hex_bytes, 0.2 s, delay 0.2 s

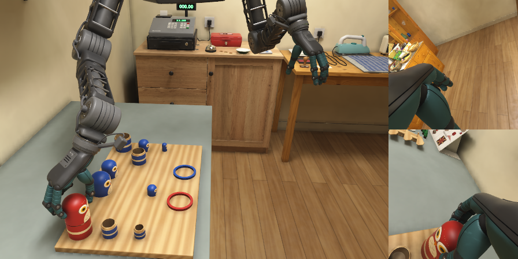R -277 500 559, 0 100 1, -72 1 -70, 52, tips 16 12 124, 24 79 125, 6 79 125, -11 43 56. L 350 301 948, 0 100 0, -52 0 85, 96, tips 15 12 123, 21 -106 124, 4 -106 125, -13 -107 122. Base. Camera 1405, 1 47 89, 100 -1 0

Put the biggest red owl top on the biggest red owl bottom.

8007EF79080080080061A7FF7AE80180184180180083F802800800800800800800800800800000800800800800800800800800800800800800800800800
